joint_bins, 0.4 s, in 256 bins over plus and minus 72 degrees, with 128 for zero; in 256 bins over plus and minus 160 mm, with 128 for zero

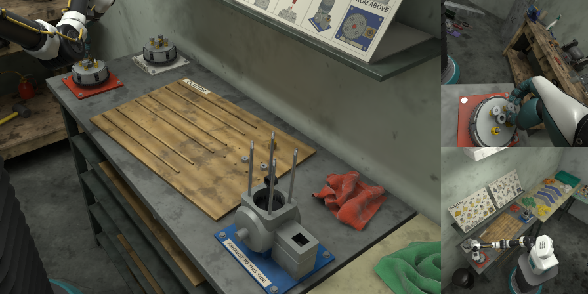R joints 37 27 69 60 -101 -75, 519 -345 105, 0 0 -100, 27 96 0, 19, tips 15 30 124, 24 64 125, 6 64 125, -10 40 66, -21 39 59. Torso joints 449. Base. Camera -883 -508 759, 77 -17 -61, -21 -98 0

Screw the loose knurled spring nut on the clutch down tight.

137 124 112 122 119 105 51 128 128 128 128 128 128 128 128 128 128 128 128 128 128 128 128 128 128 128
